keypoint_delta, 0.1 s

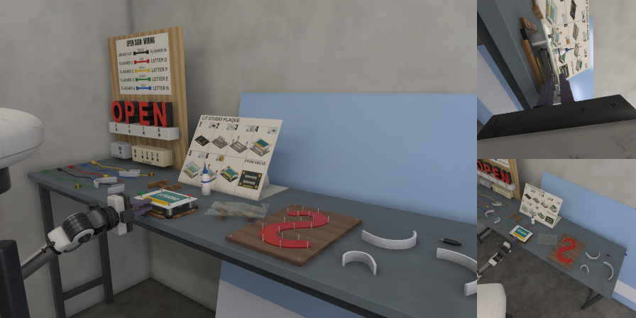R -293 373 1109, 64 -2 76, -1 -100 -2, 13. Base. Camera 406, 0 21 98, 100 2 0

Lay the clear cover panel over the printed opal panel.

R489489483494507502495507504 B500500500
